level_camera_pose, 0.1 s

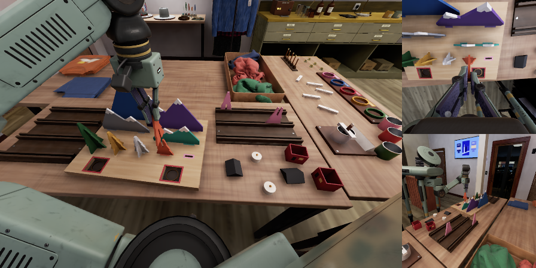R -129 251 307, -1 100 0, 99 1 -14, 5. Base. Camera 1308, 0 73 68, 100 0 0
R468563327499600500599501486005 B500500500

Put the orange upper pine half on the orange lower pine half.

R468563327500600500599501486000
